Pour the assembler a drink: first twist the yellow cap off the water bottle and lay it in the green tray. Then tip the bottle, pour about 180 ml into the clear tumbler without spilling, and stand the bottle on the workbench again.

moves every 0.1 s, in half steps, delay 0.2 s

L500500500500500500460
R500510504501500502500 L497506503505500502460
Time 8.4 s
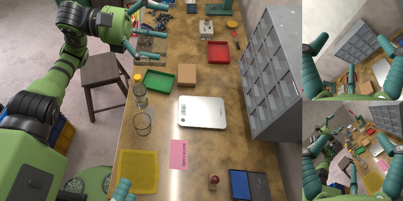C558 R495569257536507593593504464102e472628174 L503572340597507478477531408102e419624383

R500526511503502507500 L494516507513500505460
R503554523504504516500 L487534516529500514500
R502584536507506523500 L483554526548500522500
R504610546508508529500 L475570534561502529500
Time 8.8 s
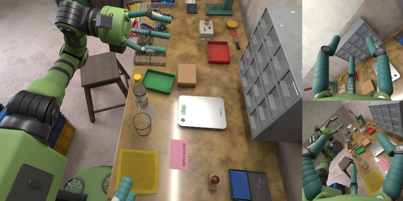C558 R495574259537508593592509462102e471631174 L502575342597513479475539411061e419625383

R502624553509508533500 L471580540569504532500
R505628554510508535500 L469584541571508536500
R503628555512508534500 L469586541572512538500
R502628553512510534500 L469586541570516540500
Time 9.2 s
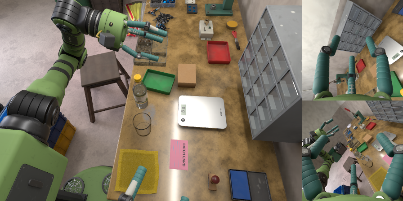C558 R496592267539509591588525460102e465645178 L498586347593534485466562429061e418625383

R502628553512510534500 L467584541569520541500
R502628553512510534500 L465584542565524543500e486490502
R505630554510510535500 L465584542563528543500
R503630555512510534500 L465584542560532547500
